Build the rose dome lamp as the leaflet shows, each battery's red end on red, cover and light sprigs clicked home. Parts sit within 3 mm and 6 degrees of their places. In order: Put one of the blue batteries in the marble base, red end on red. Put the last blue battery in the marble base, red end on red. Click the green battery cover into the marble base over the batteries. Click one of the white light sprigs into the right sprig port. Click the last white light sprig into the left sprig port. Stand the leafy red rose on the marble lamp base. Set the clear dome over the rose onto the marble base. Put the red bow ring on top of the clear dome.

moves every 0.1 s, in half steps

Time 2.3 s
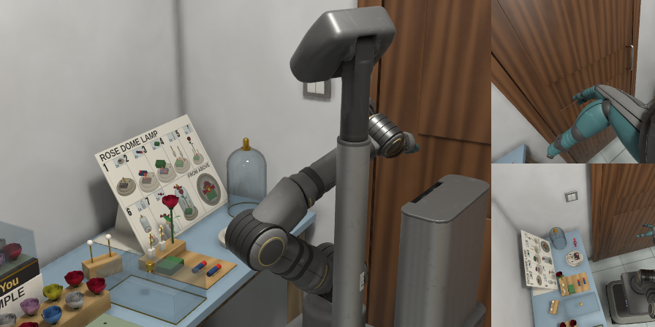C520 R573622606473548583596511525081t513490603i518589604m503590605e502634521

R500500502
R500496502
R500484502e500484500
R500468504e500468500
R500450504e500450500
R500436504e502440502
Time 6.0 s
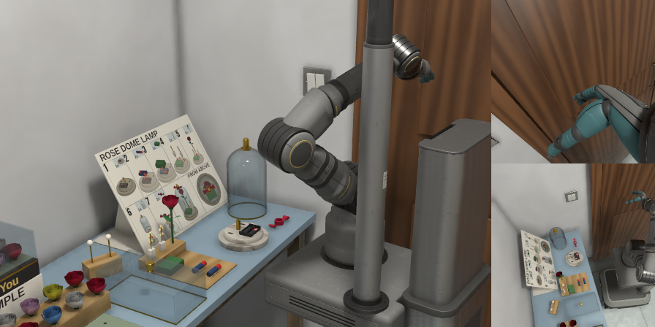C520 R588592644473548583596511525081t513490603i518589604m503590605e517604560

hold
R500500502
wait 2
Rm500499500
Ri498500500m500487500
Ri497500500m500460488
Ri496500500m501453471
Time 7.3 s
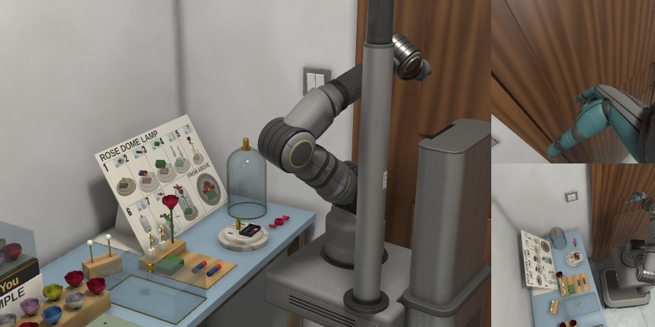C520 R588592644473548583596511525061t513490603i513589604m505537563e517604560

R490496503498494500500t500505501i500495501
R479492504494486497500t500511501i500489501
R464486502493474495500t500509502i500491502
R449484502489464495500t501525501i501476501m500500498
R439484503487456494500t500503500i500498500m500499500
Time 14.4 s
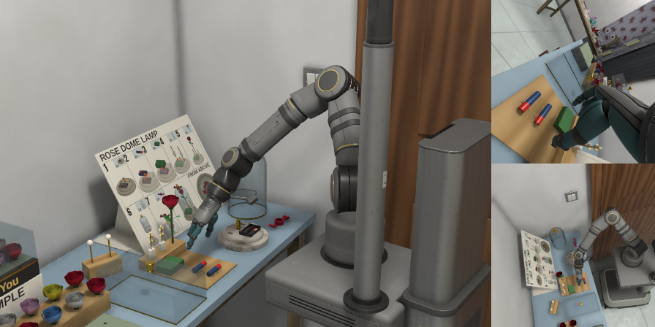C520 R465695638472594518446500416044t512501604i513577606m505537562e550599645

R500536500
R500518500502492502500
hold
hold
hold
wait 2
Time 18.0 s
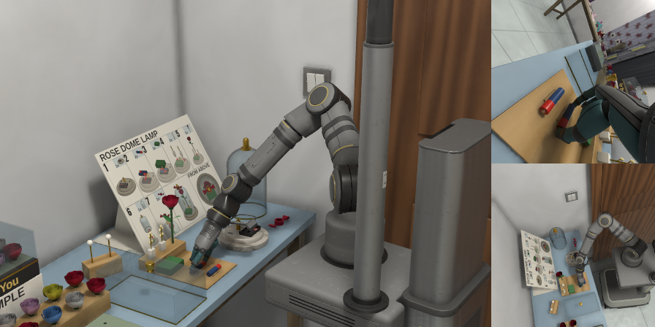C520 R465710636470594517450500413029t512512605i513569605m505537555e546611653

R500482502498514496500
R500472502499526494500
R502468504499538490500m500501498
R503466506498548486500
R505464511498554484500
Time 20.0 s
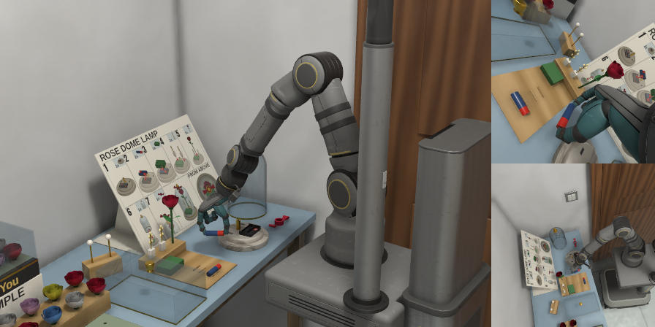C520 R476693651515599499406514532029t512512605i513569605m505538552e536583618

R526492533492560513500
R526492533494560515500
R526494535494562513500
R526494533496562516500
R526496533496562516500
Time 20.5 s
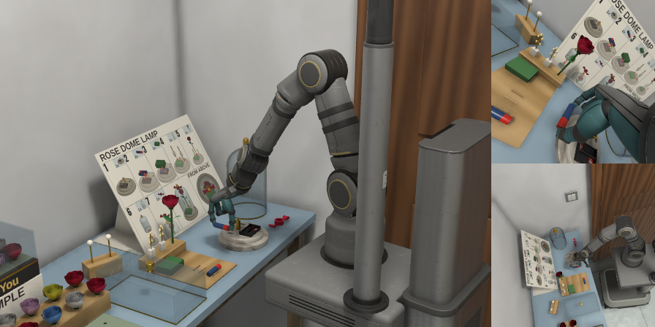C520 R480692657503600491426509567029t512512605i513569605m505538552e538582616

R528496533498562516500
R528498533498562514500
R528498533498560514500
R528500533500560514500e500500500
R528500533500562514500e502502504
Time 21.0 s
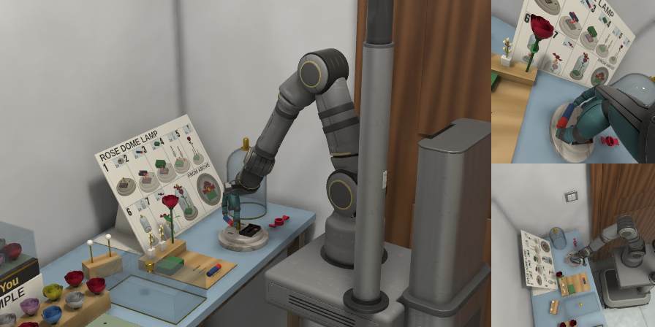C520 R485691664489599491458504591029t512512605i513569605m505538552e539581614

R527502531500562514500
R527502531501562512500
R527504531501562512500
R527504531503562512500
R527506531502562514500
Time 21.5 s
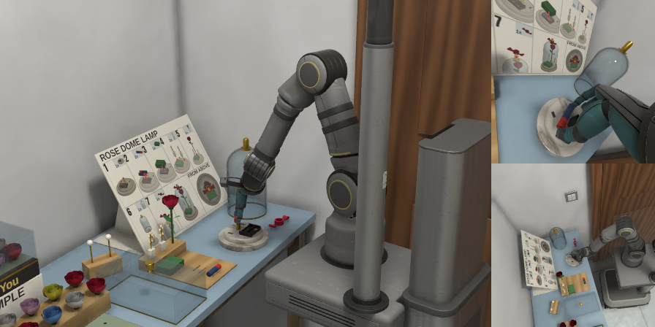C520 R490692670478597499499501600029t512512605i513569605m505538552e538582615

R525510529504562515500
R525512529505560513500
R521516525505558511500
R518518520505552511500
R512522516503542508500
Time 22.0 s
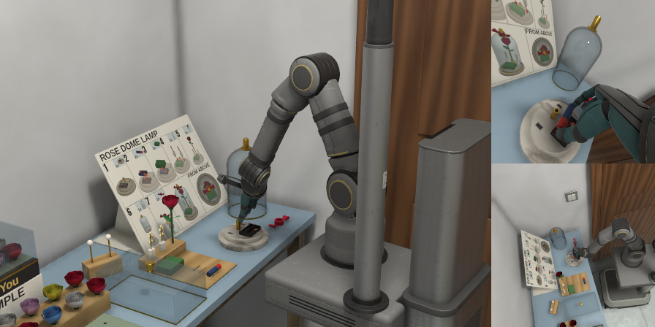C520 R494694675471595512538500592029t512512605i513569605m505538552e534584619

R507524511503530506500
R505520507
hold
hold
hold
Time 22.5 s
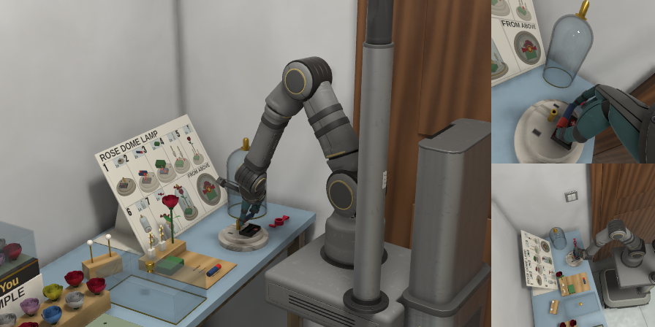C520 R495697677471594517550500587029t512512605i513569605m505538552e531587621

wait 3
R502508498
R505518494498498502500
R505524494
R505526494498498502500
R502522498498498502500
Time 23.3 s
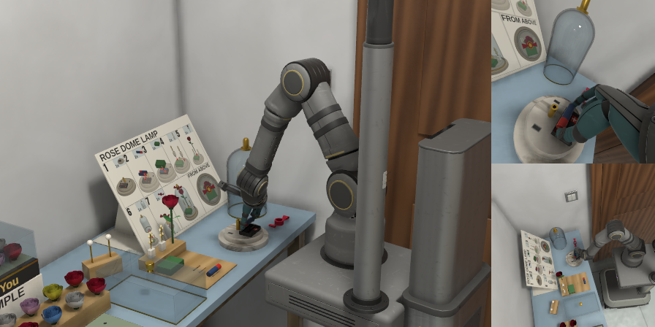C520 R496700676470594516549501587029t512512605i513569605m505538552e529588622

R502520498
R500514500
hold
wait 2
R500504502t501511498i500489499
R500500502t500504500i500496500
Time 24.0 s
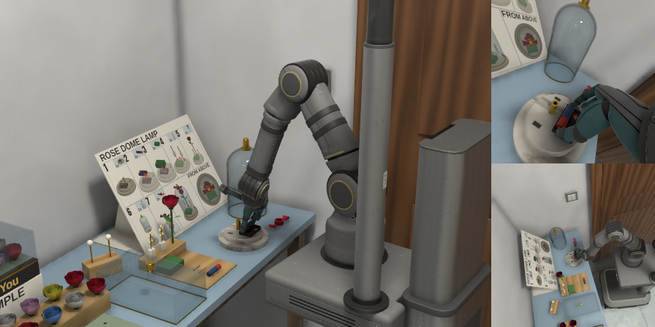C520 R496702676469594515549502587029t513512605i514570605m505538552e529589623

R500488500t500499500i500501500
R498476496t500499500i500501500
R488472481t500498500i500502500
R478476465t500498500i500502500
R471490458t500493500i500505500m500500502
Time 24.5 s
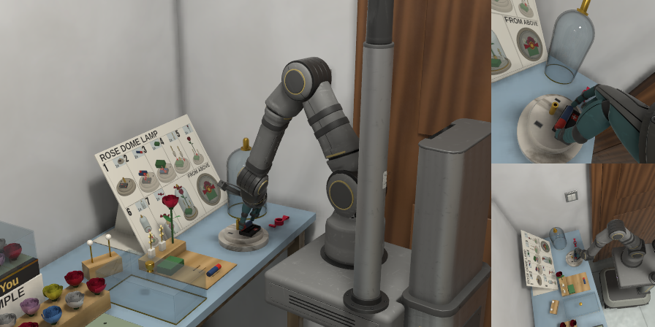C520 R495699674469594515549502587033t513510605i513572605m505538552e530587621

R472502463i500504500m500499505
R481512476i500502500
R489520487m500500505
R496524496m500500505
R498524500m500500505
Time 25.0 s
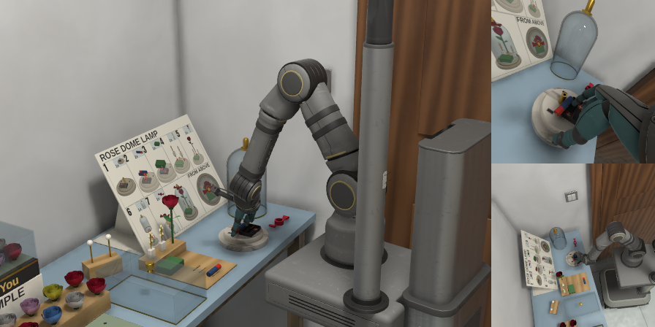C520 R491701669469594515549502587041t513503605i513576605m505537559e528588620

R500516502i499500500
hold
hold
hold
R500482500
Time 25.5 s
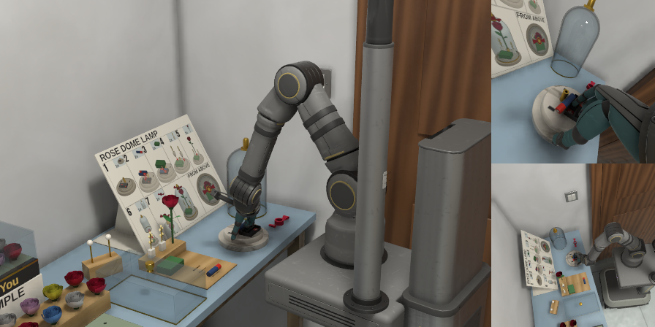C520 R491703669469594515549502587041t513503605i512576605m505537562e526589621

R500462502502502500500t499498500i500502500
R497446508507510495500
R496442516513520489500
R495454528518528486500
R494470536520530486500
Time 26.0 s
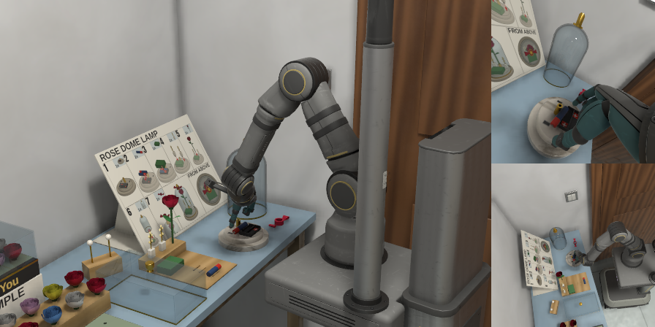C520 R491693672476594524557494582044t513501605i512577605m505537562e528587618

R496492534516526488500
R497508526513520491500
R498512516
hold
hold
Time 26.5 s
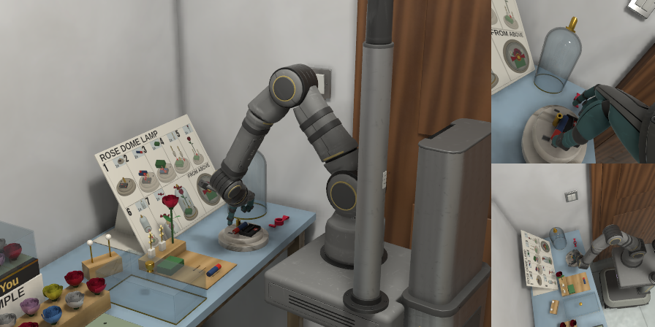C520 R490694676483593533565485575044t513501605i512577605m505537562e523591621

hold
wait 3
R500518502t500502500i500497500
R502534502t500507501i500492501m500500499
R502548502t500502500i500497500m500499500
R502548502i500501500
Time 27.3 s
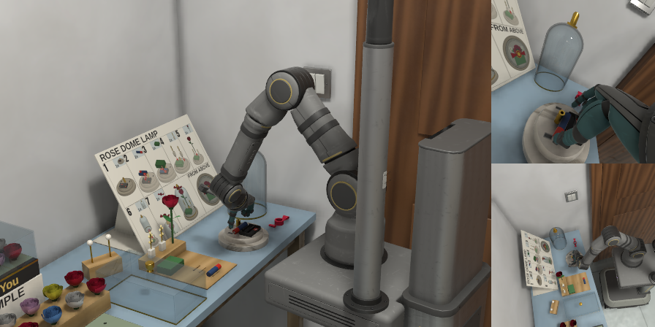C520 R491698676483593533565485575037t513505605i512572606m505537562e521593622

R500536502m500500501
hold
hold
hold
hold
Rt500505500i500496500
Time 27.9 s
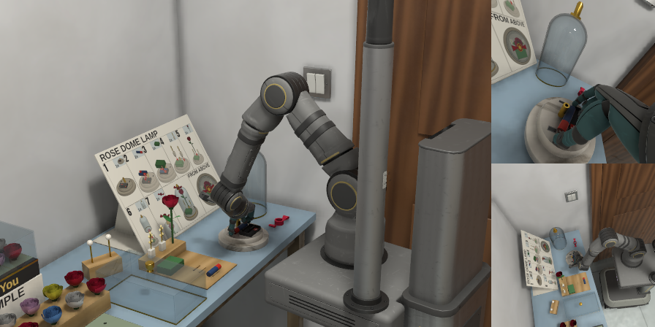C520 R490702676483593533565486575040t513504605i512575605m505537563e519596624

R500500500500502498500
Ri500495500
Rt500504500i501495500
Rt500503500i500495500
Rt500503500i500495500
R502500502t500501500i500498500
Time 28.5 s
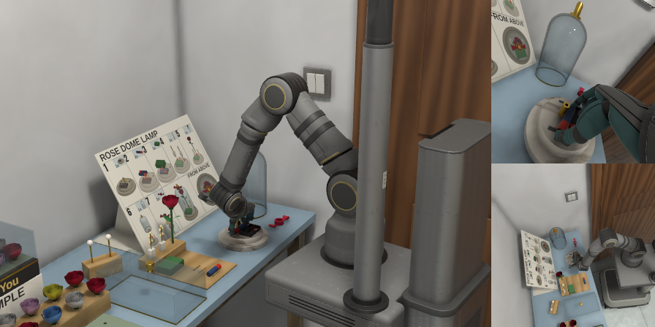C520 R490703676484593533565485574032t513508605i513568605m505537563e518596624

Rt500507500i501493500m500500498
Rt500512499i501488499m500500497
Rt500514498i501487498
Rt500516498i501486498m500500497
Rm500500497
Ri501486498
Rt501515498m500500497
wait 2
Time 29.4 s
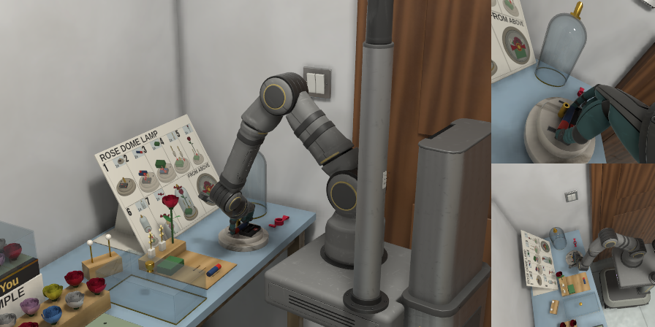C520 R491703676484593533565485574030t513510604i513567605m505537556e518596624

R500484500m500500498
R502468500498498502500
R506458503493490505500
R513458506487480509500m500501498
R523468509483474512500
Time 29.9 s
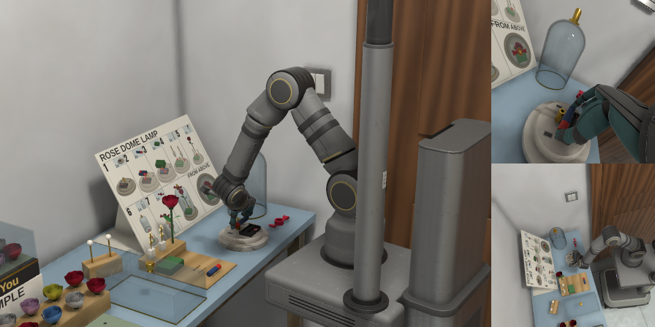C520 R491698676481593530563488577030t513510604i512567605m505537554e523591622

R531480510483472512500
R529496507485476510500
R522510504489482509500
R512512501
hold
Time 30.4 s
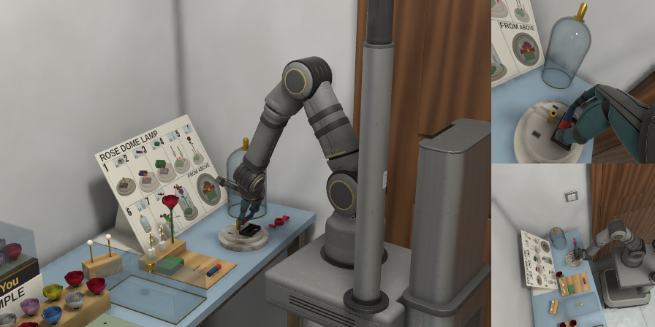C520 R495697677471594518551500586030t513510604i512567605m505538553e531587621

R502504500
hold
hold
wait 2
R500510500
R500522498
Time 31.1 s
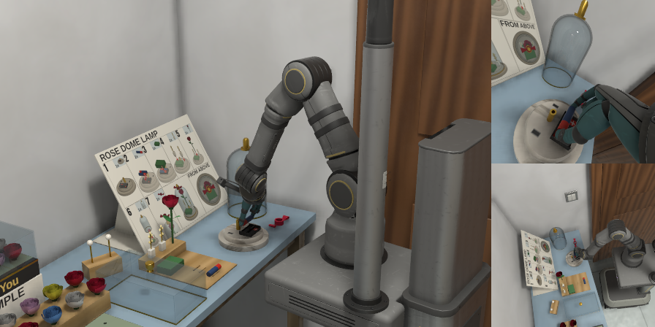C520 R496697677470594517550500586030t513510604i512567605m505538553e530587621

R500530498
R502530500
R502520500
hold
hold
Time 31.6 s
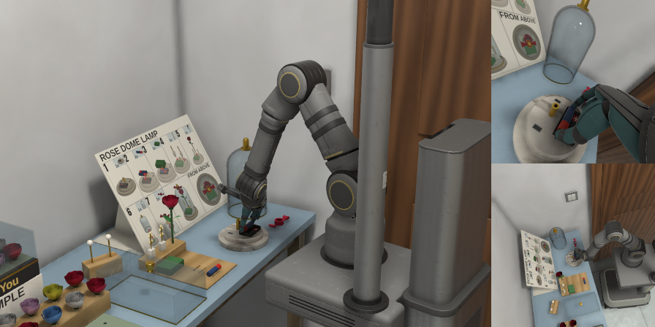C520 R496702677470594517550500586030t513510604i513567605m505538553e528589623

hold
hold
R500500502500500500500
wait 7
Rt500510499i501490499
Rt500503500i500497500
Rt500499500i500501500
Rt500499500i500502500
Rt500498500i500502500
Rt500498500i500502500
Rt500494500i500507500m500499502
Rt500496500i500506500m500499505
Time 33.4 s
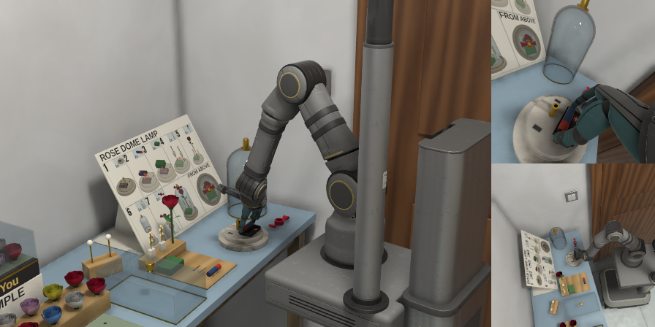C520 R496702677470594518550500586039t513504604i512573606m505537554e528589623

Rt500498500
Rm500500505
R500496500m500500505
R498486498
R495476491498502500500m500500503
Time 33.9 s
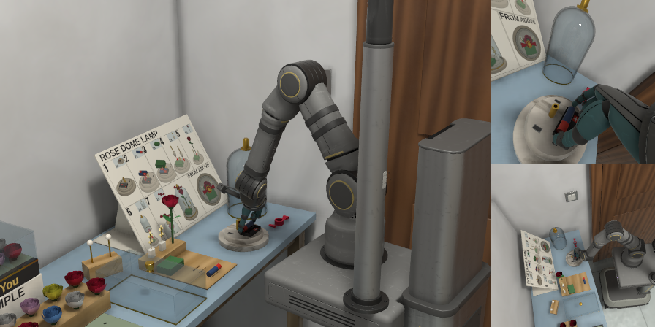C520 R496701677470594518550500586040t513503604i512575605m505537561e528589623

R485476474
R477484459
R473496455
R476506461
R484516478
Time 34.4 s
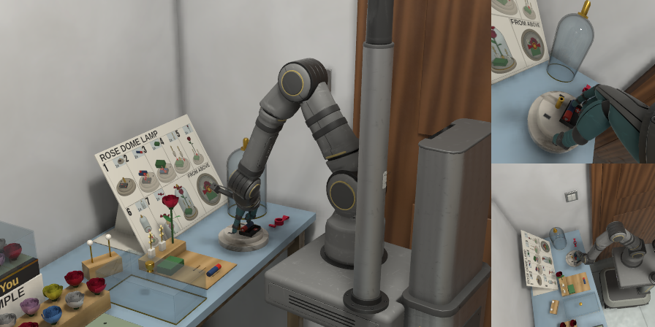C520 R492699670471594517551500586041t513503604i512576605m505537562e528587619

R491522489
R494526497i500497500
R496526500i500495500
R498524500498498500500
Ri500493501
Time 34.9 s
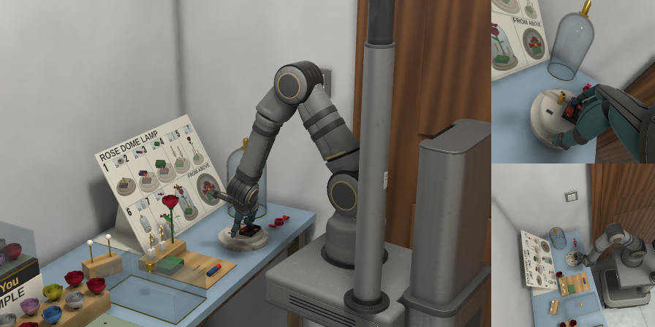C520 R491701669472594520551498586043t513503604i513580604m505537562e526589620

Ri500492501
Ri500491501
Ri499490501
Ri499490502
Ri499489502
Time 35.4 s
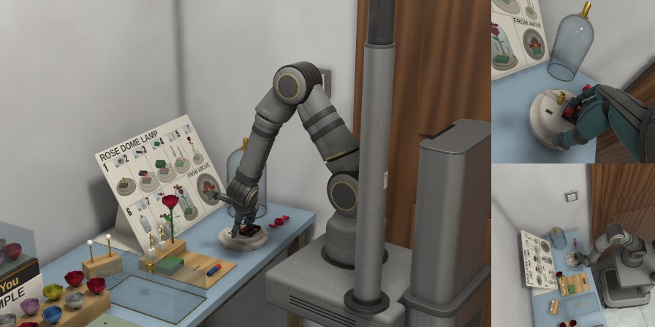C520 R491701669472594521551496586042t513503604i513579605m505537562e525589620

Ri499489502
Ri499488501
R496522502i499488501
R494526501i499487501
hold
Ri499486500
hold
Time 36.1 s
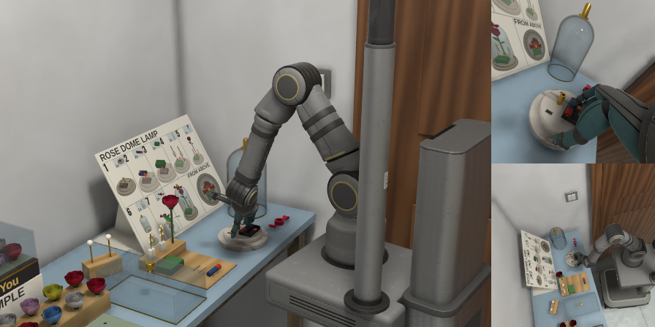C520 R491701669472594522551495586041t513503604i513577605m505537562e525590620

R498524502i499486500
Ri499486500
hold
hold
hold
hold
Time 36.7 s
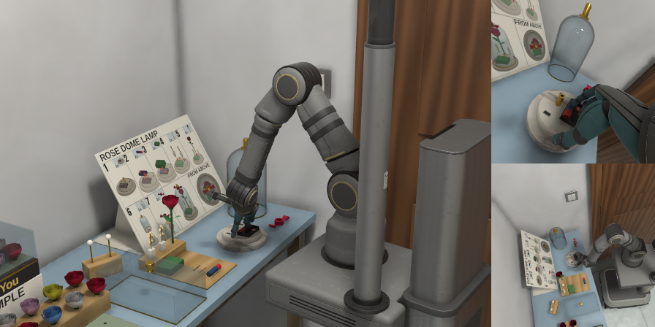C520 R491701669472594521551496586039t513503604i514573605m505537562e525590620

Ri498490501
hold
Ri497492501
hold
Ri498493500
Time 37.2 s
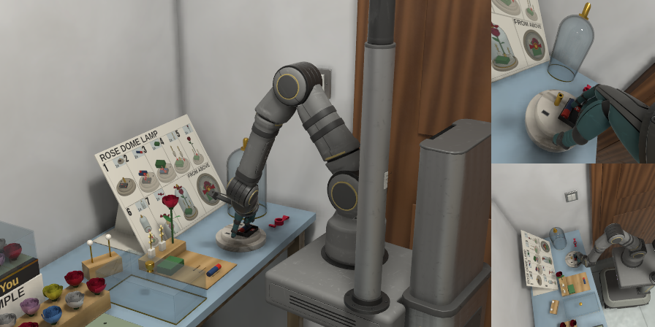C520 R491701669472594521551496586039t513503604i513572606m505537562e525589620

Ri498493500
Ri498494500
hold
R494510501i501498500
R494492501i501499500
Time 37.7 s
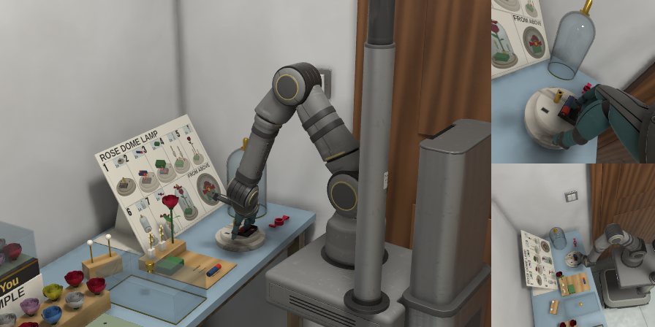C520 R491702669472594520551497586038t513503604i511570606m505537562e525590621

R491474491t500498500i501502500
R482454468496498500500i502503500
R469446436498498498500t500498500i502504500
R458456407498500496500i501505500
R449476385498500496500
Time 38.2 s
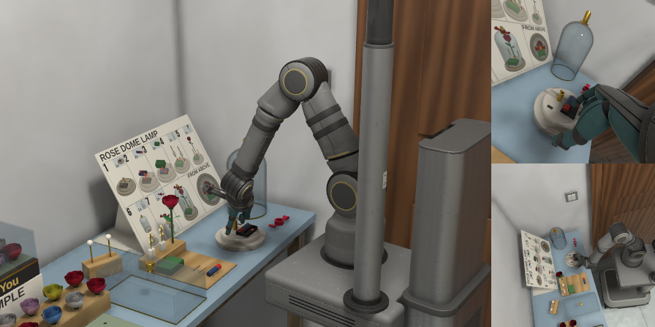C520 R487695661472594518551499586042t513502604i512575606m505537562e528585615

R444494375496500498500i500503500
R444508373498498502500
R447520379498498504500
R456532394499498506500
R468542424
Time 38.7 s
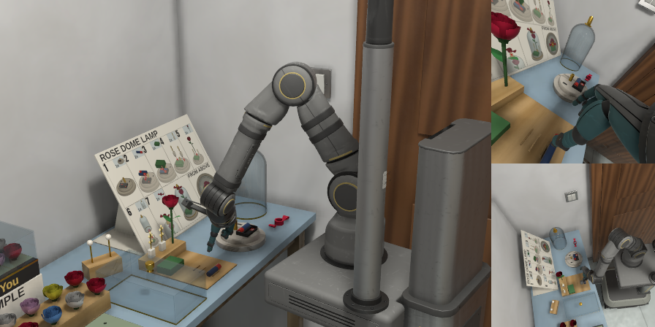C520 R477696637472594517550500587044t513501604i512578606m505537562e522587610

R481542456
R492530481
hold
hold
hold
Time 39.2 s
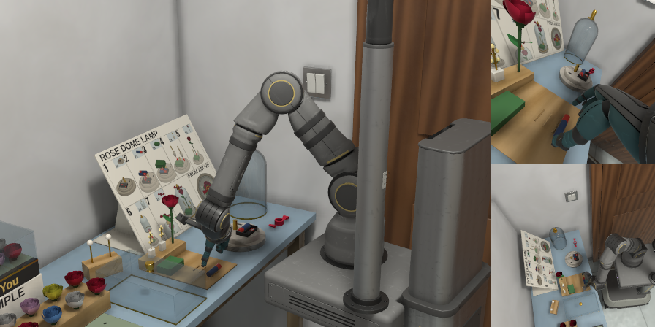C520 R474701632471594517550500587044t513501604i512578606m505537562e517591609

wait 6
R502498502
hold
hold
R500500502
hold
hold
R502518502
R504536502t500505500i500496500
R504550502502500500500t500502500i500499500
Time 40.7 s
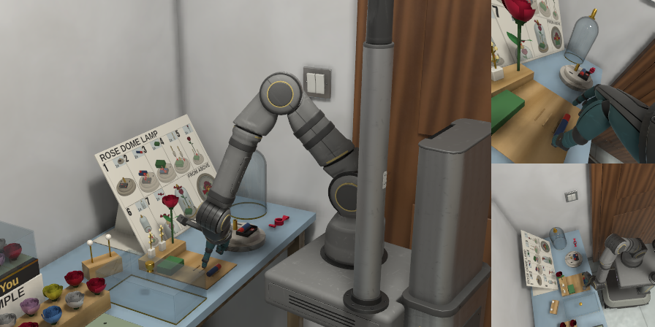C520 R475703632471594517550500587043t513502604i512577606m505537562e515592610

R502552502t500504500i500498500
R502538500t500499500
hold
hold
R500502502
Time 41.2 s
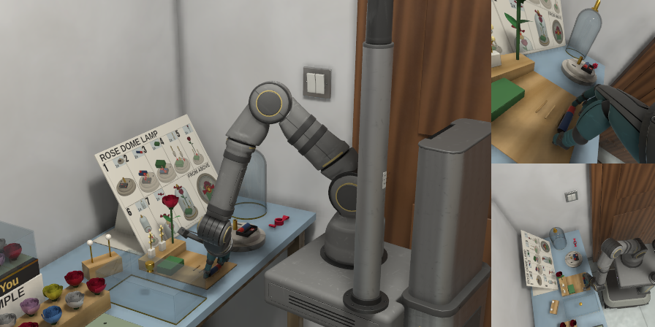C520 R475710632471594517550499587040t513503604i512575606m505537562e511597610

R500500502
Rt500505500i500496500
hold
hold
Rt500504500i500496500
Ri500496500
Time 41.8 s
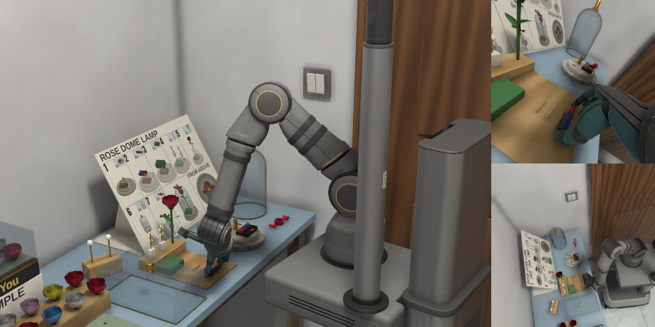C520 R475710632471594517550500587033t513508604i512570606m505537562e510597610

Rt500503500i500496500
Rt500499500i501500500
Rt500505500i501495500m500500499
Rt501511499i501490499m500500497
Rt501514498i501487498
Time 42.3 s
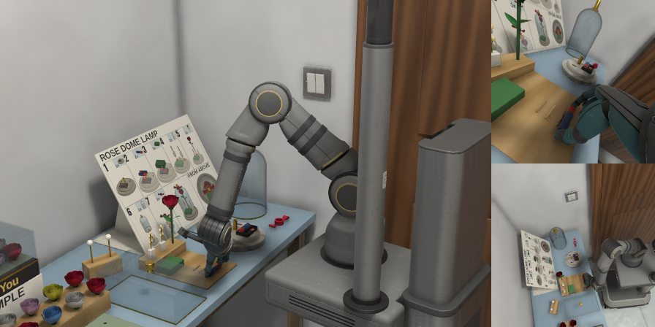C520 R475710632471594517550500587030t513510604i513568606m505537560e510597610

Rm500500497
Rt501515498i501485498m500500497
hold
Rm500500497
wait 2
R502482504i501486498m500500498
R503462508
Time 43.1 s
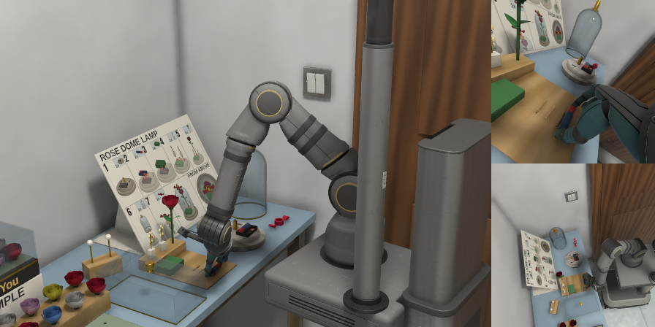C520 R475709632471594517550500587029t513510604i513568605m505537555e511597610

R513438526498500500500
R523422545498500498500m500501498
R538422571499500494500
R548430592499500492500
R556446607503502492500
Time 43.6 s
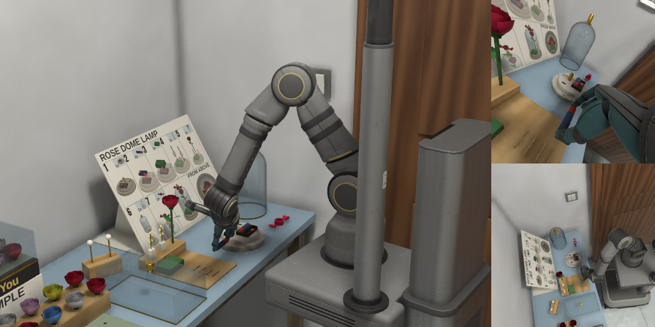C520 R481696643473595516550499587030t513510604i513568605m505538553e523587611

R561460616505502494500
R563476620504500498500
R565488622504500502500
R563502618501500506500
R558516607499500508500
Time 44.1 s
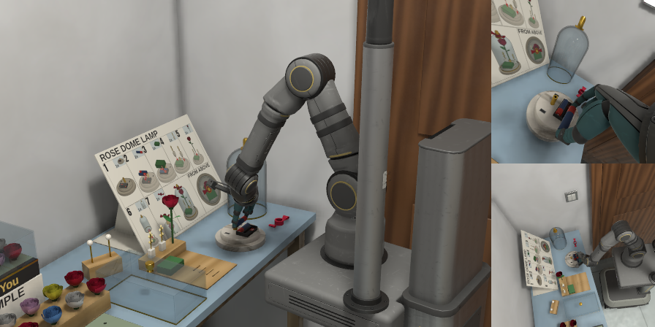C520 R492692666473594518550497587030t513510604i513568605m505538553e532584614

R545528582
R530534554
R515528528
hold
hold
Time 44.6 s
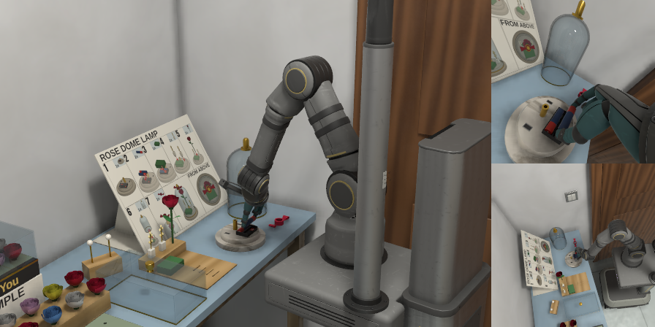C520 R497697675471594518550499587030t513510604i513568605m505538553e531586619

hold
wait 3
R500510498
R500520498
R500528498
R500528498
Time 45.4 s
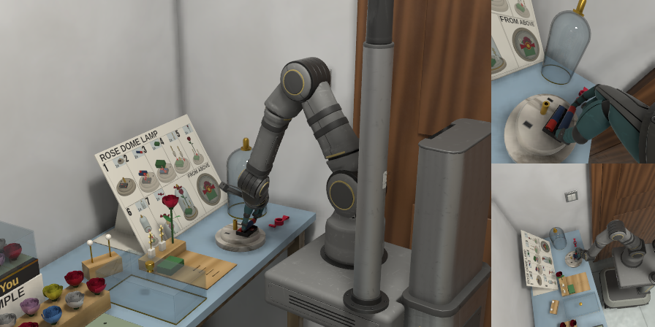C520 R497700674471594518550499587030t513510604i513568605m505538553e529587621

hold
R500510500
hold
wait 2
Rt500507500i500493500
Rt500501500i500500501
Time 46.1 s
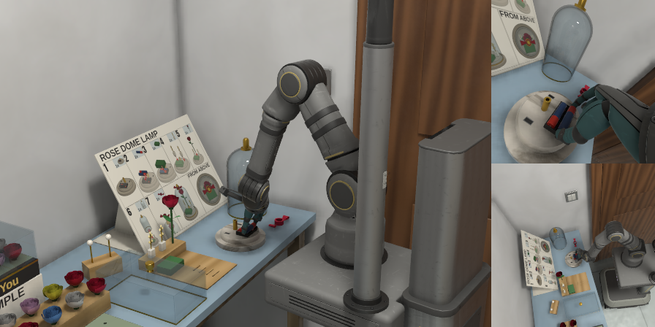C520 R497702674471594518550499587031t513510604i512568605m505538553e528589622

Rt500499500i500501500
Rt500499500i500501500
Rt500498500i500502500
Rt500497500i500503500
Rt500494500i500506500m500499504
Rt499494500i500506499m500498506
Rt499497500i500503500m500499507
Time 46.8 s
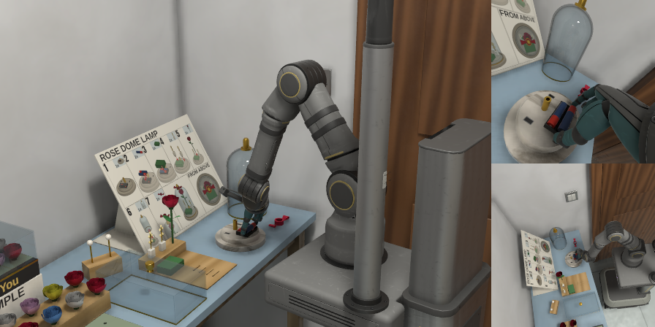C520 R497702674471594518550499587040t513504604i512575605m505537556e528589622

Rm500500505
R500492500t500501500i500499500m500501504
R498478498
R493470487m500500502
R482476468
